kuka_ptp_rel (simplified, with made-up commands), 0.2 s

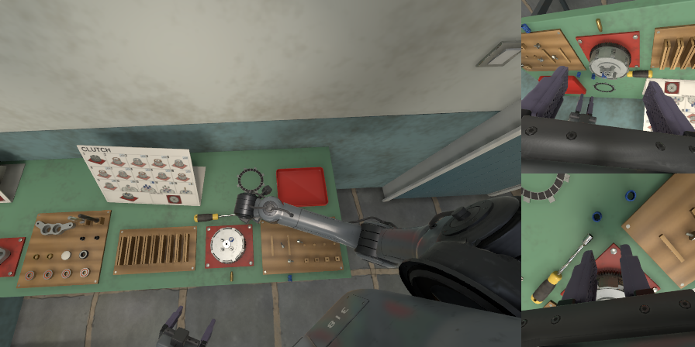R joints -2 10 -31 87 -8 -81 -69, 365 -132 902, 4 -11 -99, -95 -32 -1, 31. L joints -43 46 -8 124 -36 -26 19, 210 205 1010, 27 -48 -83, 85 53 -2, 94. Torso joints 696. Base. Head -39 69. Camera 203 -36 1803, 28 -23 -93, -64 -77 0

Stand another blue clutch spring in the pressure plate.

R: PTP_REL {A1 1.05, A2 -3.91, A3 11.54, A4 -6.81, A5 -8.16, A6 4.39, A7 -7.92}
L: PTP_REL {A1 -0.08, A2 -0.05, A3 -0.05, A4 0.01, A5 0.07, A6 -0.02, A7 -0.09}
